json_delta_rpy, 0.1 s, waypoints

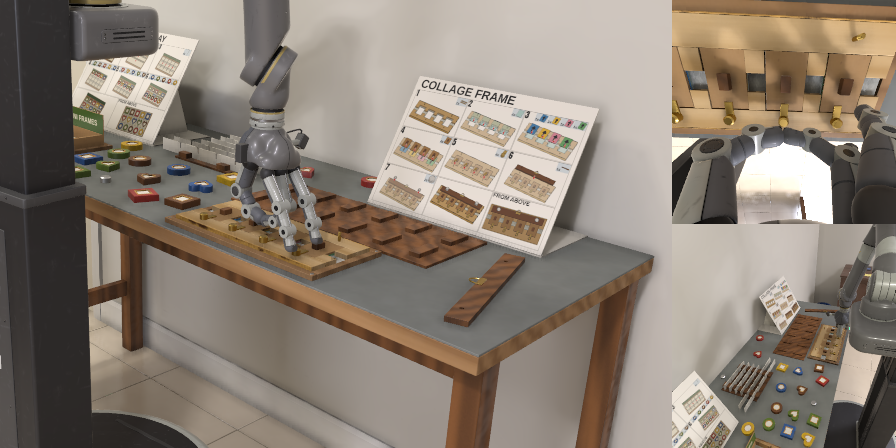R 177 -321 53, 0 0 -100, -13 -99 0, 0, tips 0 -12 157, 30 100 174, 0 7 160, -30 99 175. Base. Camera -941 -1239 539, 78 54 -32, 58 -81 6

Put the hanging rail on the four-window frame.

{"arm": {"position": {"x": 0.6, "y": -0.6, "z": 2.0}, "rotation": {"roll": -0.1, "pitch": 0.4, "yaw": 0.0}, "thumb": {"thumb_x": 0.0, "thumb_y": 4.4, "thumb_z": -1.7}, "index": {"index_x": 0.0, "index_y": -4.5, "index_z": 1.8}, "middle": {"middle_x": 0.0, "middle_y": -7.4, "middle_z": -3.8}, "ring": {"ring_x": 0.0, "ring_y": -3.0, "ring_z": 1.0}}, "base": {"forward": 0.7, "left": 0.0, "turn_left": 0.0}}
